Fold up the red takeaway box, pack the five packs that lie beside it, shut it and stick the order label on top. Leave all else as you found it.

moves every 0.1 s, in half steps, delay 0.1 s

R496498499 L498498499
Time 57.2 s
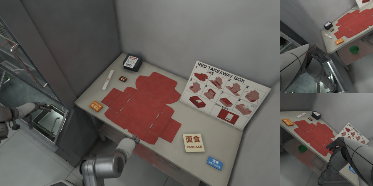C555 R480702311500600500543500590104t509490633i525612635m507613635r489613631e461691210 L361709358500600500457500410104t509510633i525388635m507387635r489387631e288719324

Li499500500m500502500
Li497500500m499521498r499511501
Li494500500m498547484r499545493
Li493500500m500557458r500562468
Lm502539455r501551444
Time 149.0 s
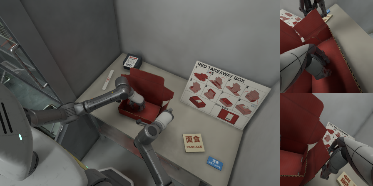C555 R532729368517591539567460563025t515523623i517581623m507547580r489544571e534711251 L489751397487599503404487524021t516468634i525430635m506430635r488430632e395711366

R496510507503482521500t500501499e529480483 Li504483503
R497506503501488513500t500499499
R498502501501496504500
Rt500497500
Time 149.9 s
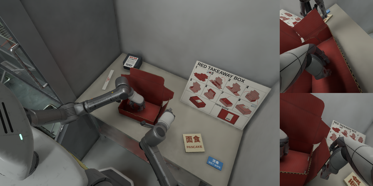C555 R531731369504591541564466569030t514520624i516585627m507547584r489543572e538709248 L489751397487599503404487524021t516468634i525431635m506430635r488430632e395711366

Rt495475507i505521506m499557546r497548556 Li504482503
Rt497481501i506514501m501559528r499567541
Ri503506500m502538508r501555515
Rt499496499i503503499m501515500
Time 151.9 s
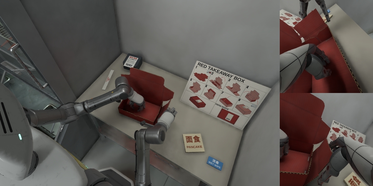C555 R531731369504591541565466568104t509490633i525610635m506612635r489613631e498726251 L489751397487599503404487524021t516468634i525430636m506430635r488430632e395711366

Ri499494502
Li503483502
hold
Ri501499500
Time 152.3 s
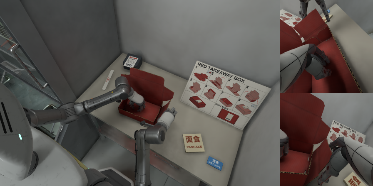C555 R531731369504591541565466568102t509490633i524604637m506612635r489613631e498726251 L489751397487599503404487524021t516468634i525430635m506430635r488430632e395711366

hold
Ri501500500 Li504483503
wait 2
R496504493511492499500t501506501i500499500m500496500r500495500e508498469
R492510485521486497500t501510501i500497499m500493500r500492500
R491512479526484497500t502511501i500494499m500490500r500490500
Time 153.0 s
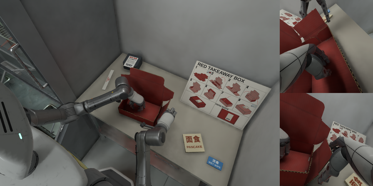C555 R530732368503588548561460569093t510496634i524603636m506608635r489608631e498726245 L489751397487599503404487524021t516468634i525430635m506430635r488430632e395711366

R491512481526482495500t502510500i501492499m500490500r500490500
R490512483526482495500t502510500i501491500m500489501r500490500
R491510487524484496500t502510500i500490500m500489500r500490500
R499506510515488498500t502510500i500489500m500489500r500490500
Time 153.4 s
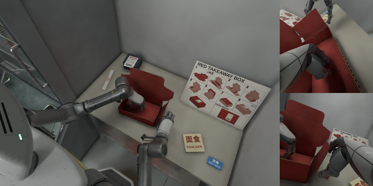C555 R528733365499578563550446567068t512509634i525593636m506594636r489595631e497725233 L489751397487599503404487524021t516468634i525430635m506430635r488430632e395711366

R507502535504492501500t502510500i500489500m500490500r500489500
R508500531t502509500i500496500m500490500r500489500
R503500513t500502500i500496500m500495500r500495500
Rt500502500i501497500m500496500r500496500
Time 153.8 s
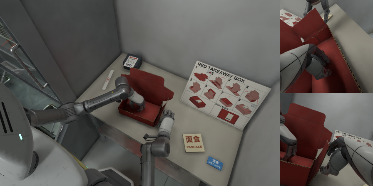C555 R529734370497576564548445568046t513520634i524582636m506582635r489582631e501725237 L489751397487599503404487524021t516468634i525430635m506430635r488430632e395711366

Rm500499500
Rt501512498i500493499m500496499
Rt502521495i499487497m500493498e488504505 Li503484503
Rt500499500i500500499m500499500e470508511
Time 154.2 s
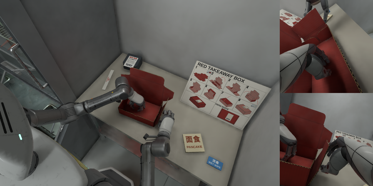C555 R530734370497576564548445568029t516531632i524575635m506577634r489580631e500725237 L489751397487599503404487524021t516468634i525430635m506430635r488430632e395711366

Ri501505501m500503501e459510514
Ri501508502
Ri501505501
Ri500504501 Li503485503
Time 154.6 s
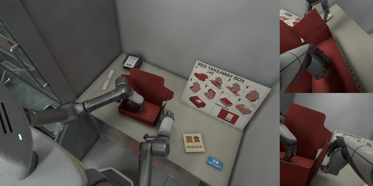C555 R529734370497576564548445568041t514523634i525580636m506580635r489580631e495726239 L489751397487599503404487524021t516468634i525430635m506430635r488430632e396711366

hold
hold
R499498520497502497500
R496496538491502494500i500500499
R488494536491500489500i501499499e504502540 Li503485503
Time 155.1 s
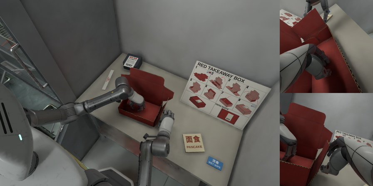C555 R529734373498577563548445568043t514522634i525582636m506580635r489580631e494727244 L489751397487599503404487524021t516468634i525430635m506430635r488430632e396711366

R482496522491500487500e497502526
R478496513492498485500i501500500 Li503486503
R477496508492496483500
R477498508492494483500i500499500
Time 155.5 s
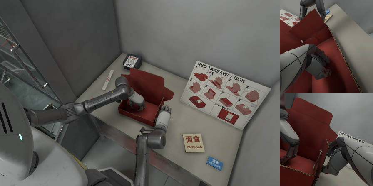C555 R526733377506581558542446573042t514522634i525581635m506580635r489580631e494727248 L489751397487599503404487524021t516468634i525431635m506430635r488430632e396711366

R478500506492494485500
R482502505493490488500
R484504504494484490500
R489506503496480493500i501500500
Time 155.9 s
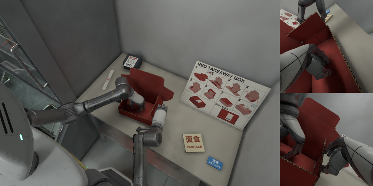C555 R523733378512583554532446578042t514522634i524581635m506580635r489580631e498726248 L489752397487599503404487524020t516468634i525433635m506431635r488430632e396711366

R490508506497478495500t500505500i501497500m500498500
R492508506495478497500t500508499i500494499m500497499 Li504483504
R492508508494476498500t500509498i500493499
R492508508496472499500t500507499i501494499 Li504482504
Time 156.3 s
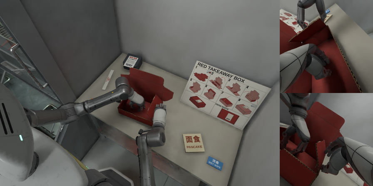C555 R522734378508585553517447583039t514524634i524582635m506578635r489580631e513722247 L489751397487599504404487524020t516468634i525433635m506431635r488430632e396711366

R492508508496468499500t500504500i501496500
R494508509494464500500t500503500m500501500 Li504480503
R493508511491464502500t500502500m500501501
R494508513487468503500t500501500i501499500 Li504479502
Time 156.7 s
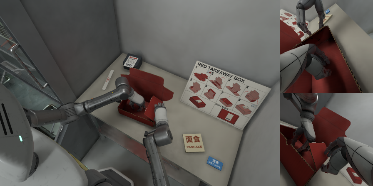C555 R521734380497587550496450586038t514524634i524579635m506578634r489580631e535711247 L489751397487599504404487524020t516468634i525433636m506430635r488430632e396711366

R496508515482470504500t500501500i501500500m500501500
R496506515479472503500t500501500m500501500 Li504478503
R496506515477472500500m500499500r500493500
R494506513478468498500i500501500m500499500 Li503478503
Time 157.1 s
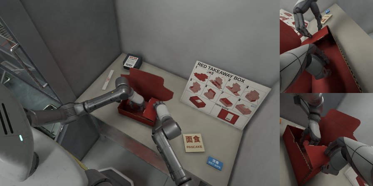C555 R521736382487592537477461589042t514521634i524578635m506579635r489580631e555692258 L488752397487599504404486524020t516468634i525432635m506430635r488430632e395711366

R497506512480468497500
R497506510485474496500t501506500
R498504508486478496500t501507499i500499500 Li503478503
R497504505488480497500r500501501
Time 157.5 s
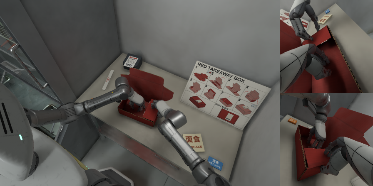C555 R520736383484596522458473586041t514520634i524579635m506577635r489573630e566673271 L488751397487599504404487524021t516468634i525432635m506430635r488430632e395711366

R495504505491480495500t500505499e517434552 Li504477503
R495506503493478494500i500501500
R496506501493474494500t500503500
R494506500493472494500
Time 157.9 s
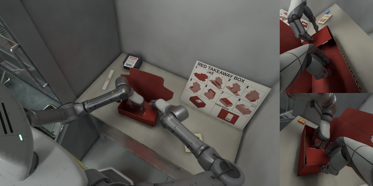C555 R520737383486598516443479579040t514522634i524579635m506578635r489573631e569660281 L488751397487599504404486524021t516468634i525432635m506430635r488430632e395711366

R494504500494472492500 Li504476503
R494504498494470492500
R494504498494470492500t500502500
R494502500496470493500 Lm501500501
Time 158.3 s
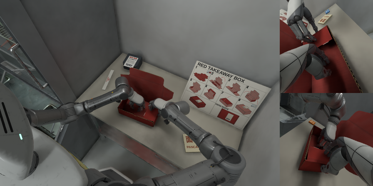C555 R519738383489599510426485566040t514522634i524579635m506578635r489574631e568656288 L488751397487599503404487524021t516468634i525431635m506430635r488430632e395711366

R494504500494472492500
R494512500491476487500 Li504476503
R497522503490480485500
R497534503491486487500 Lm500499501
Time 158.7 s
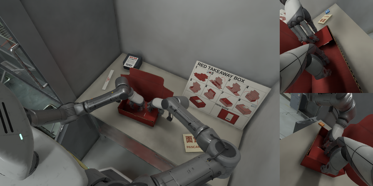C555 R518739383496600504414494550040t514522634i524579635m506577634r489574631e565656295 L488751397487599504404486524020t516468634i525431635m507431635r488430632e395711366

R498544499494494492500e483512526
R500548500 Lm499499500
R502544501
R500528500 Li504476503
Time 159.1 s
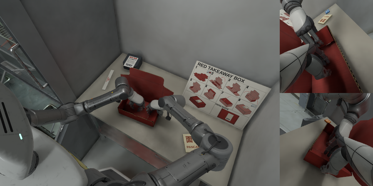C555 R518748383500600500411500546041t514521634i524579635m506578635r489575631e562660298 L488751397487599504404487524021t516468634i525431635m507431635r488430632e395711366

Lm500499500
R500504500
hold
hold
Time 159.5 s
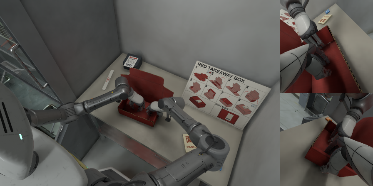C555 R518750383500600501411500546041t514522634i524579635m506578635r489575631e561661298 L488751397487599503404487524021t516468634i525431635m506430635r488430632e395711366

R501502498t500505499i500499500m500499500 Li503475503
R501502496t501516497i500493499m500496499r500498499
R503500495t501517497i500492499
R503498497t501517496i500493499m500496499
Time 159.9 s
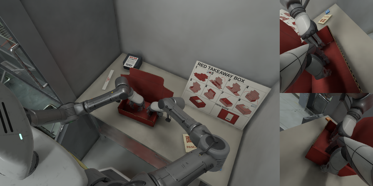C555 R519750382500600501411500546032t515526634i524574634m506576634r489574631e562661298 L488751397487599503404487524021t516468634i525431635m506430635r488430632e395711366

R503498497t501516496i500494499m500495499r500498500
R503496497t501516496i499494499m500495499r500497500
R502496499t501516496i499493498m500495499r500499500 Li504474502
R502496499t500516496i499492498m500494499r500497499
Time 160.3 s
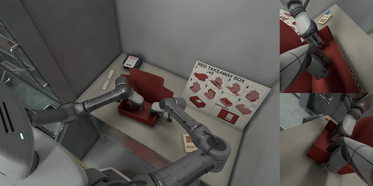C555 R520750382500600500411500546025t515531633i524572634m506573634r489573631e562661297 L488751397487599503404487524021t516468634i525431635m506430635r488430632e395711366

R505494497t500517495i499491498m500493499
R505494497t500518494i499490497m500493498 Li504474503
R505494497t500519494i499488497m500491497 Lm500501500
R507494498t500520494 Li504475503
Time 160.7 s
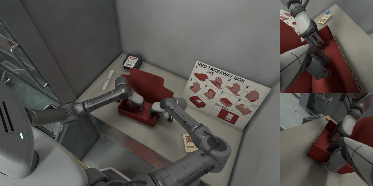C555 R521750382500600500411500546022t516533633i524571634m507572635r489573631e562660297 L488751397487599503404487524022t516468634i525430635m506430635r488430632e395711366

Rt500521493i499487496m499490497r500497499
Rt500522493i499485496m499489497
Rt500523492r500496499 Li503477502
Rt500524491i498486495m500490496
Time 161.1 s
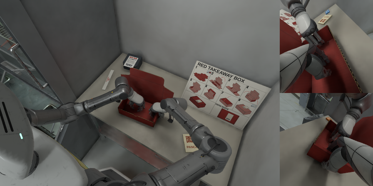C555 R522750381500600500411500546016t516536633i525568634m506569635r489570630e563660296 L488751397487599503404487524021t516468634i525430635m506431635r488430632e395711366

Rt500525490i498486495m500490496r500499500
Rt500525490i498486495m500490497r500499500 Li503477503
Rt500525489r500499500 Li503477503
Rt500526489i499487496m499492497 Li503477503m500499500
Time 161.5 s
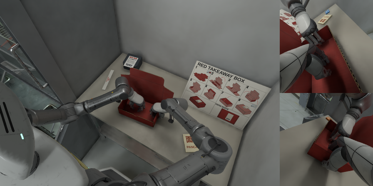C555 R522750381500600500412500547007t517539632i523562633m507563634r489568630e563660296 L488751397487599503404487524021t516468634i525430635m506431635r488430632e395711366

Rt500528488i499488496m499493497r500498500 Li503478503
Rt500529487m500493497
R493498502t500530486i499487495m500493498
R493504502t500531485i499486494m500492497r500498500
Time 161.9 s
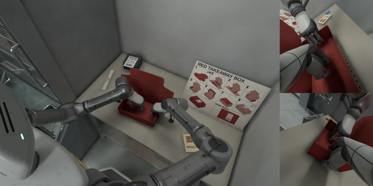C555 R522750381500600500412500547004t517541633i524560633m507562633r489567630e563660296 L488751397487599503404487524021t516468634i525430635m506430635r488430632e395711366

R493508502t500533484i498486494m499491497 Li503479503
R493510502t500533484r500498500
Rt499533484r500498500
Rt499533484m500492496r500498500 Li503480503
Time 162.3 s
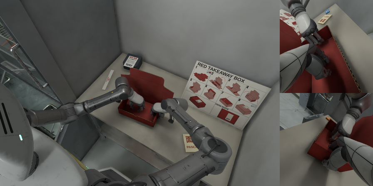C555 R522750381500600501412500547004t517540633i524559633m506561634r489564630e562661296 L488751397487599503404487524021t516468634i525430635m506430635r488430632e395711366

Rt499533484r500498500
Rt499533484r500498500 Li503481503
Rt498526489i499490496m499494497
R493504502t499509497i500497499m500498499r500500499
R493500502t500499500i500501500m500501500r500501500 Li503482503
R495500503r500502500 Li503482504
R496500501i500501500m500501500
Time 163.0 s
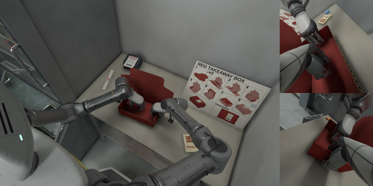C555 R522750381500600500412500547008t516537634i524560633m507561634r489563630e562661296 L488752397487599503404487524021t516468634i525431635m506430635r488430632e395711366

Rt500501499i500501500m500501500r500502500
Rt500500499i500503500m500503500r500504500 Li503482503
Rt500499499i500503500m500504500
Rr500501500
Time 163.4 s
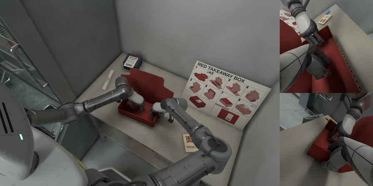C555 R522750381500600500412500547012t516535633i524562633m507564633r489567630e562661296 L488751397487599503404487524021t516468634i525431636m506430635r488430632e395711366

hold
Li503481502
R500496500i500499500
R500470500
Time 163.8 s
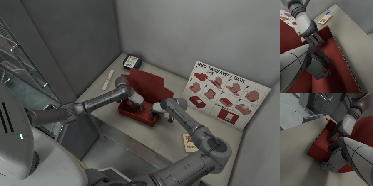C555 R522750381500600500412500547014t516534633i524563633m507566634r489567630e562661296 L488751397487599503404487524021t516468634i525431635m506430635r488430632e395711365

R498442499t500501500 Li503481503
R498426499e518452496
R502426499498500499500e515452498
R518444495497500495500e514458495
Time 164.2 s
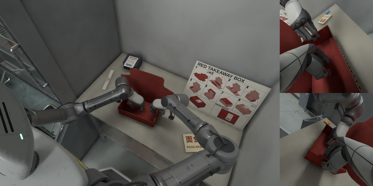C555 R522736381501600500412500547014t516534633i524563633m507566634r489567630e566651294 L488751397487599503404487524021t516468634i525431635m506430635r488430632e395711365

R530470489494500492500t500499501i500502501m500501501r500501500
R525496490495500495500t500498501i500504501m500503501r500502501
R511514497499500498500t500498501i500505501m500503501r500502501
R504526499t500498501i500504502r500502501
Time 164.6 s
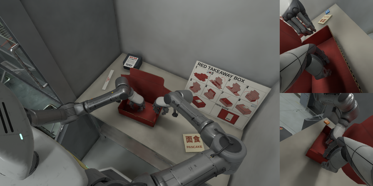C555 R527734379505600498412505547018t516533634i524566634m507568635r489569631e568648293 L488752397487599503404487524021t516468634i525431635m506430635r488430632e395711365

R502526499i500503501
R503524497i501505502m500502502
Ri501507502m500503503 Li502482503
Ri501508503m500504503 Li502483503
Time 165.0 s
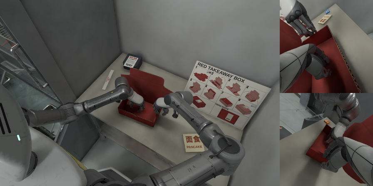C555 R527734379504600499412504546018t515531635i524564634m507567633r489570631e567649293 L488751397487599503404487524022t516468634i525430635m506430635r488430632e395711366

Ri502510503m500505503
R503520497i502511503 Lt499503500i503481503m500498500r500497500
R494502500i502511503m500506504 Lt499506500i503476502m500494500r500493500
R482484504498502499500i502512503 L492520500t499509500i503471501m500491500r500491500
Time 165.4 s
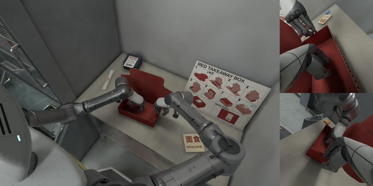C555 R527734379504600499412504547020t515531635i524566635m507568635r489570631e568649293 L488751397487599503404487524025t515471634i525430635m506428635r488427632e395711366

R466488510501502504500i502511502 L492482498t498510500i502465500m500489500r500490500
R461508512502500507500i500503500m500502500 L492438498t498511500i502460499m500485501r500490500
R473532507i499495499m500498499e486524515 L496402499t498511500i500481497m500488500r500489500
R488544499501500502500i499494499m500497498e486526513 L494392498t498511500i498505500m500490500r500489500
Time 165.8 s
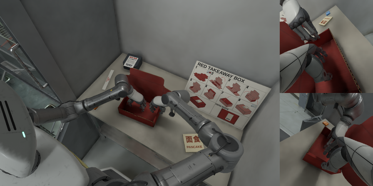C555 R521736382501600499412501547026t515531635i526574636m507572637r489570631e566651295 L487740397486599503404485524066t513484634i527392634m506412635r488413632e395709369

R497530495502500501500e490522506 L479410503500490500500t498511499m500491500r500489500
L458436509501476498500m500493500r500492500
L442466515501468496500t499505500
L440488515501468496500i500501500
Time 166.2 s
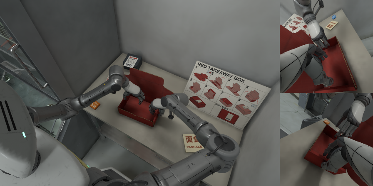C555 R521740381500600500412500547022t515531635i525570636m507570635r489570631e565653295 L480726399487599502401487510077t511495634i525401635m506403635r488402632e391709369

R496500499 L460498510501480498500
L484500504499492502500
hold
hold
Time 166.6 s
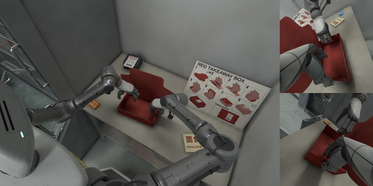C555 R521740382500600500412500547023t515531635i525570636m507570635r489570631e565654295 L475726400487599501401487500078t511496634i525402635m506402635r488402632e387710368

hold
hold
R497498497 L496500499
R497496497
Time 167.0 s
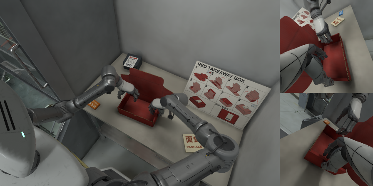C555 R520740381500600500412500547023t515531635i525570636m507570635r489570631e565654295 L475726400487599501401487500078t511496634i525402635m506402635r488402632e387710368

hold
hold
hold
R500500500500498500500t501504500i500495500m500496500r500497500 L472498505501486496500
Rt501506500i500494500m500495500r500496500 L445498512502470494500
